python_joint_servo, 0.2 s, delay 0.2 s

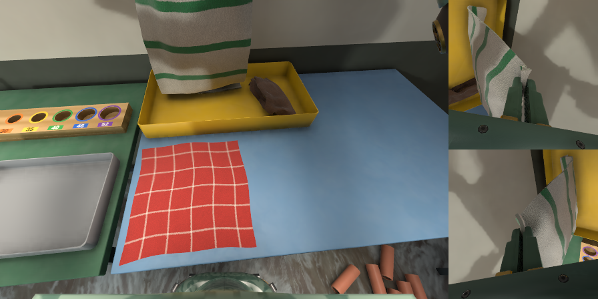R joints 118 10 -50 71 104 -122 -5, 665 -45 1186, 62 26 -74, -75 -7 -65, 3. L joints 114 32 -51 90 111 -124 2, 648 180 1160, 66 -17 -74, 75 7 65, 6. Torso joints 184. Base. Camera 211 0 1204, 57 0 -82, 0 -100 0
right.servo_j([2.056, 0.180, -0.869, 1.245, 1.808, -2.134, -0.094])
right.gripper.move(0.003)
left.servo_j([1.982, 0.559, -0.889, 1.564, 1.930, -2.169, 0.043])
left.gripper.move(0.006)
torso.move(0.184)
base.move(0.000, 0.000, 0.000)

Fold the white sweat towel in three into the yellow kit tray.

right.servo_j([1.986, 0.308, -0.967, 1.498, 2.059, -2.223, 0.161])
right.gripper.move(0.000)
left.servo_j([1.936, 0.682, -0.988, 1.775, 2.128, -2.184, 0.233])
left.gripper.move(0.004)
